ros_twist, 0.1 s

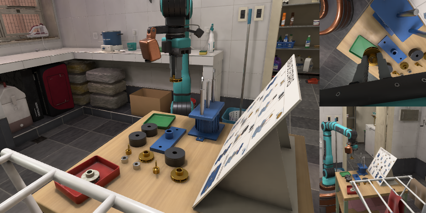R 594 24 998, 0 -1 -100, 79 62 -1, 20. Camera 1333 107 1170, -91 -18 -36, -18 98 -5

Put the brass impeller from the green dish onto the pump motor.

twist: {linear: {x: 0.066, y: 0.220, z: 0.031}, angular: {x: 0.10, y: 0.00, z: 1.19}}
gripper: {position: 0.000}
